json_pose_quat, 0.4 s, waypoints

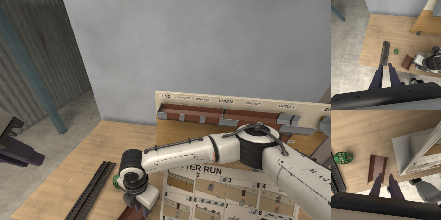R 374 48 100, 0 -1 -100, -63 -78 1, 25. L 388 279 394, 35 0 -94, 0 -100 0, 20. Base. Camera 159 -10 659, 83 -9 -54, -11 -99 0
{"right": {"position": [0.374, 0.048, 0.100], "rotation": [0.003, 0.942, -0.335, 0.000], "gripper": 0.025}, "left": {"position": [0.388, 0.279, 0.394], "rotation": [0.000, -0.984, -0.001, -0.176], "gripper": 0.020}, "base": [0.000, 0.000, 0.000]}

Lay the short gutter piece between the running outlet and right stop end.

{"right": {"position": [0.376, 0.049, 0.038], "rotation": [0.000, 0.942, -0.335, 0.001]}, "left": {"position": [0.387, 0.279, 0.394]}}
